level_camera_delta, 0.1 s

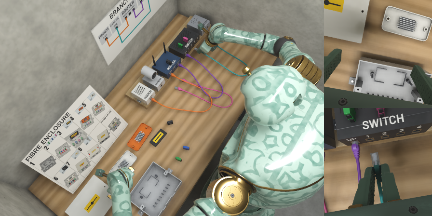R 65 1210 930, -40 88 26, 54 0 84, 12. L -297 1146 233, -22 96 16, 58 0 81, 110. Base. Camera 1303, -10 89 44, 99 11 0

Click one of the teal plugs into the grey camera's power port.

R467497461502497504488 L500500500 B500500500
